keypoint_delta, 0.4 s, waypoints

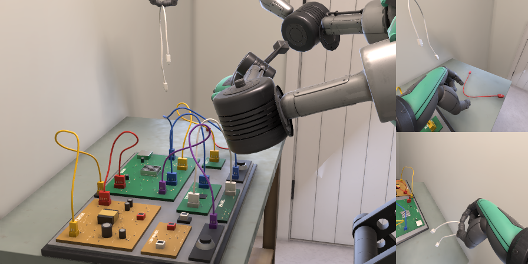R -90 168 1403, -14 98 -16, -92 -19 -34, 0, tips 18 38 107, 19 51 109, 6 44 66, -10 42 58, -21 41 53. L 104 395 1319, 25 84 49, 70 19 -69, 26, tips 15 -19 124, 16 -76 126, 7 -44 72, -10 -40 66, -21 -39 59. Base. Camera 514, 0 32 95, 100 0 0

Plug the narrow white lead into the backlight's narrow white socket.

R510448454488499501490497497t500504498i501496498m500500500r500500500l500500500 L476437427499505493490506496t500501500i499500499m500500501r500499500l500500500 B500500500
